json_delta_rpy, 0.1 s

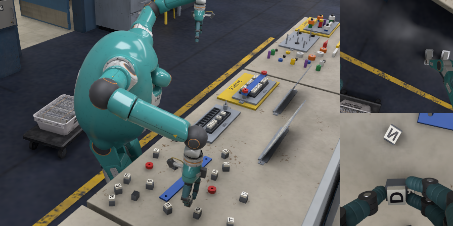R 345 -596 87, -1 -1 -100, 23 97 -1, 21, tips 0 -19 145, 12 19 146, -12 19 147. L 276 517 248, 1 0 -100, 3 -100 0, 126, tips 0 75 145, 12 -74 147, -12 -74 147. Base. Camera 375 -1540 954, -10 86 -51, 99 14 4

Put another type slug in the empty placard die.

{"right": {"position": {"x": 4.4, "y": 27.6, "z": 0.3}, "rotation": {"roll": -0.1, "pitch": 0.0, "yaw": -3.3}, "grip": 0.05}}
